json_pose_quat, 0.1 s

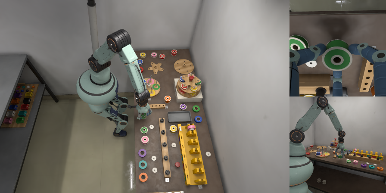R 264 -311 65, 0 0 -100, 52 86 0, 46, tips 0 -32 146, 26 15 146, -27 15 146. Base. Camera 242 -947 1290, 3 54 -84, 100 -5 0
{"arm": {"position": [0.264, -0.311, 0.065], "rotation": [0.003, 0.268, 0.963, 0.000], "gripper": 0.046, "thumb": [0.000, -0.032, 0.146], "index": [0.026, 0.015, 0.146], "middle": [-0.027, 0.015, 0.146]}, "base": [0.000, 0.000, 0.000]}

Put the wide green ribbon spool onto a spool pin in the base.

{"arm": {"position": [0.283, -0.269, 0.087], "rotation": [0.001, 0.227, 0.974, -0.001], "gripper": 0.031, "thumb": [0.000, -0.020, 0.142], "index": [0.010, 0.006, 0.140], "middle": [-0.011, 0.007, 0.140]}}
